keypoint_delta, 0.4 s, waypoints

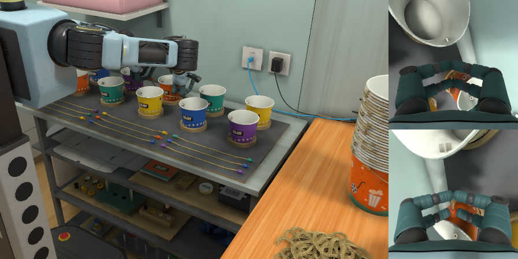R -26 636 1446, 18 86 48, -51 50 -71, 0, tips 19 -7 108, 19 7 108, -19 12 109, -19 -12 109. L -194 605 1514, 31 83 47, 71 -53 47, 0, tips 19 4 110, 19 -7 111, -19 -7 110, -19 7 110. Base. Camera 707, 0 50 87, 100 -1 0

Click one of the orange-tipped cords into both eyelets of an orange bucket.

R500499500501500500501500500t500500500i500497499m500495497r500505497 L504522516498506492506506484t500497498i500506496m500506496r500494496 B500500500
